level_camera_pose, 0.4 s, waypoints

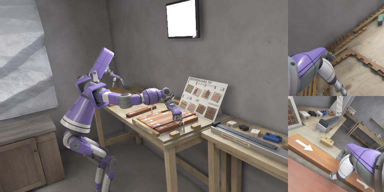R 170 656 1488, -1 100 1, 50 1 -87, 26, tips 15 18 124, 15 74 125, 6 45 62, -10 43 55. L -336 552 2374, 0 100 0, -87 0 -49, 96, tips 15 12 123, 21 -106 124, 4 -106 125, -13 -107 122. Base. Camera 703, -3 28 96, 99 10 0
R543664622499600501550501413026t500500500i500500500m500500500r500500500 L416638844500600500413500451096t500500500i500500500m500500500r500500500 B500500500

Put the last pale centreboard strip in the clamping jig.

R541665621499600501550501413011t502522495i502479495m500499501
